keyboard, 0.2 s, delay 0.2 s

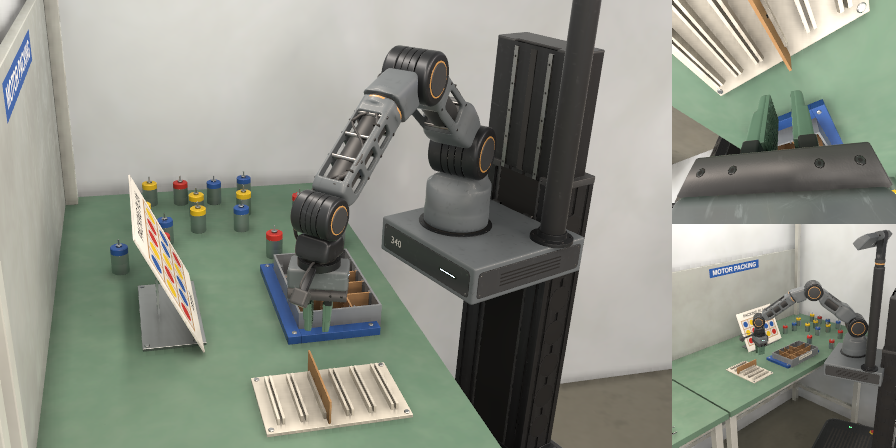R -9 676 1165, 0 100 1, -100 0 8, 18. Base. Camera 770, 1 40 92, 100 -3 0

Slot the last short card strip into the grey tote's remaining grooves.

> f10 s24 q7
